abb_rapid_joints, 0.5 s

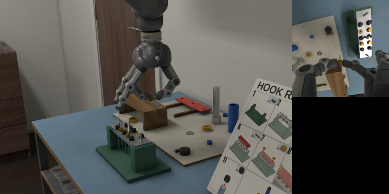R joints 42 39 36 100 -44 58 -170, 598 -144 156, 0 0 -100, -94 33 0, 9, tips 0 -19 157, 30 109 169, 0 14 160, -30 108 169. Torso joints 773. Base. Camera -24 -1138 540, 49 82 -31, 85 -53 -5
MoveAbsJ [42.0,38.9,35.6,100.5,-43.8,58.2,-169.9], vmax, fine, tool0;
g_MoveTo 8.9;
Set_thumb [0.0,-18.5,157.3];
Set_index [30.3,108.7,169.1];
Set_middle [0.0,13.7,159.5];
Set_ring [-30.3,108.1,169.4];
Set_torso [772.6];
Set_base [0.0,0.0,0.0];

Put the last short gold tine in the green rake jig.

MoveAbsJ [57.5,41.0,44.3,103.7,-52.1,59.4,-172.6], vmax, fine, tool0;
g_MoveTo 0.0;
Set_thumb [0.0,-16.8,156.6];
Set_index [30.3,108.3,169.3];
Set_middle [0.0,11.3,158.2];
Set_ring [-30.3,107.8,169.6];
